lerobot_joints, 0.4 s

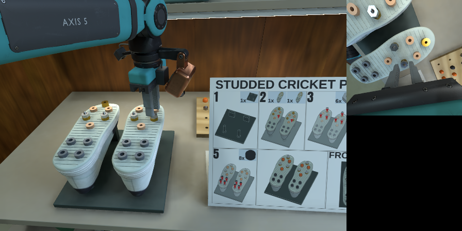R joints 41 -12 110 0 82 81, 414 -305 175, 0 0 -100, 85 -53 0, 26. Base. Camera -83 -265 478, 82 -15 -55, -21 -98 -5
{"j1.pos": 40.9, "j2.pos": -12.5, "j3.pos": 110.3, "j4.pos": 0.2, "j5.pos": 82.2, "j6.pos": 81.0, "grip.pos": 24, "forward.pos": 0.0, "left.pos": 0.0, "turn_left.pos": 0.0}

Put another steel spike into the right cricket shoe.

{"j1.pos": 40.9, "j2.pos": -12.6, "j3.pos": 109.4, "j4.pos": 0.2, "j5.pos": 83.1, "j6.pos": 52.4, "grip.pos": 29, "forward.pos": 0.1, "left.pos": 0.0, "turn_left.pos": 0.0}
